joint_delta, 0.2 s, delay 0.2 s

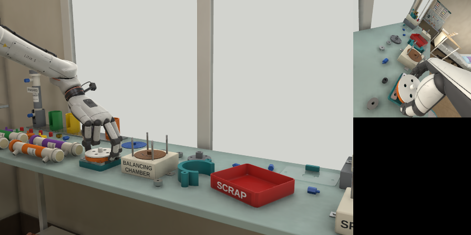R joints 5 7 108 -64 86 84, 528 -178 43, 0 0 -100, -17 -99 0, 97, tips 22 8 177, 34 126 178, 9 126 178, -14 61 80, -31 60 72. Torso joints 267. Camera -392 -882 375, 89 41 -19, 42 -91 -1

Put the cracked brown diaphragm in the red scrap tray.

R500500500500500500517t500490500i500508500m500508500r500497511l501496509
